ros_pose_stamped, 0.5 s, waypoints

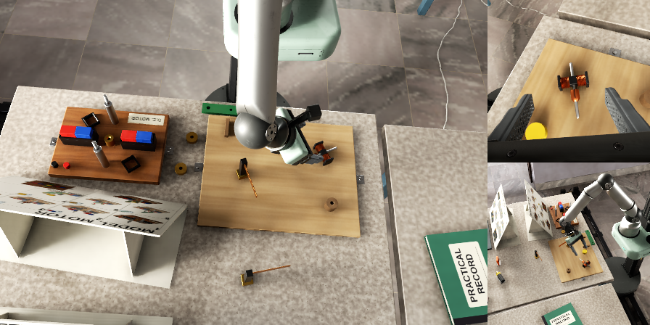R 470 67 110, -27 62 -74, 94 34 -5, 82. Base. Camera 911 -154 923, -43 8 -90, 5 100 6
pose: {position: {x: 0.4697, y: 0.0666, z: 0.1097}, orientation: {x: -0.542, y: -0.757, z: -0.189, w: 0.311}}
gripper: {position: 0.0816}
base: {forward: 0.0000, left: 0.0000, turn_left: 0.000}

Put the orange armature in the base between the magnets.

pose: {position: {x: 0.4720, y: 0.0802, z: 0.0682}, orientation: {x: -0.514, y: -0.770, z: -0.211, w: 0.312}}
base: {forward: 0.0000, left: -0.0001, turn_left: 0.000}
